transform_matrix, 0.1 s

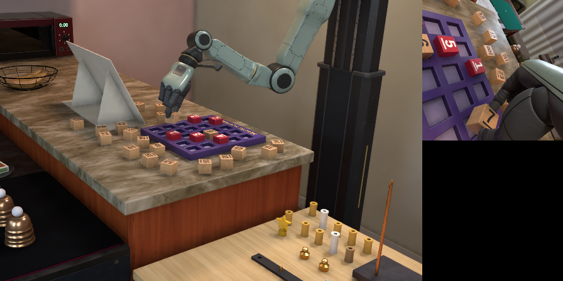R 653 -135 79, 12 -22 -97, 88 48 0, 18, tips 19 31 148, 20 82 149, 8 54 77, -13 51 69. Base. Camera 1623 1278 585, -59 -73 -33, -78 62 4
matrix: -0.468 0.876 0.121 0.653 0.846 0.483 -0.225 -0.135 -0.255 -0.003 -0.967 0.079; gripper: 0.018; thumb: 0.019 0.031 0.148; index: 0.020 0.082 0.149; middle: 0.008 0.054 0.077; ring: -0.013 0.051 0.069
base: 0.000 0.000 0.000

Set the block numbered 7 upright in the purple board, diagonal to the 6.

matrix: -0.257 0.964 0.065 0.657 0.932 0.265 -0.247 -0.089 -0.255 -0.003 -0.967 0.076; gripper: 0.002; thumb: 0.020 0.036 0.147; index: 0.021 0.077 0.148
